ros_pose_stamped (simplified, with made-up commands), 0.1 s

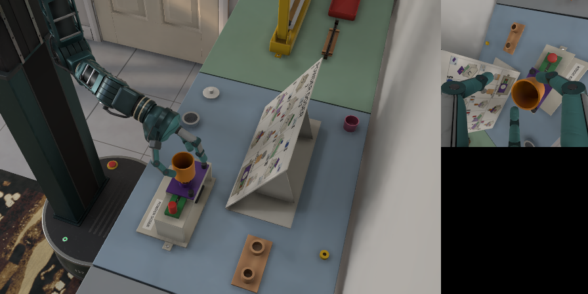R 470 -153 227, 57 -6 -82, -81 8 -58, 85, tips 0 -51 152, 44 26 152, -44 25 152. Base. Camera 790 -780 1159, -22 58 -78, 94 35 0
pose: {position: {x: 0.4697, y: -0.1532, z: 0.2275}, orientation: {x: -0.641, y: 0.706, z: -0.226, w: 0.201}}
gripper: {position: 0.0851}
thumb: {thumb_x: 0.0000, thumb_y: -0.0506, thumb_z: 0.1522}
index: {index_x: 0.0442, index_y: 0.0255, index_z: 0.1521}
middle: {middle_x: -0.0441, middle_y: 0.0254, middle_z: 0.1521}
base: {forward: 0.0000, left: 0.0000, turn_left: 0.000}

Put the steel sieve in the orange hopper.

pose: {position: {x: 0.4730, y: -0.1438, z: 0.2486}, orientation: {x: -0.656, y: 0.689, z: -0.241, w: 0.190}}
gripper: {position: 0.0840}
thumb: {thumb_x: 0.0000, thumb_y: -0.0502, thumb_z: 0.1521}
index: {index_x: 0.0431, index_y: 0.0249, index_z: 0.1521}
middle: {middle_x: -0.0438, middle_y: 0.0251, middle_z: 0.1521}
